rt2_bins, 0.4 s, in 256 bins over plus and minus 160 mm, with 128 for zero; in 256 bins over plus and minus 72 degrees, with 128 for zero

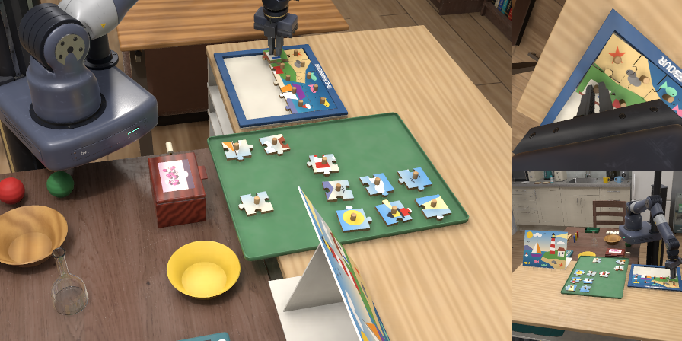R 41 647 39, -6 13 -99, 91 42 0, 11. Base. Camera 1191 -486 1011, -55 51 -66, 66 75 3

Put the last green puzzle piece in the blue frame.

0 127 129 127 128 128 128 255 128 128 128
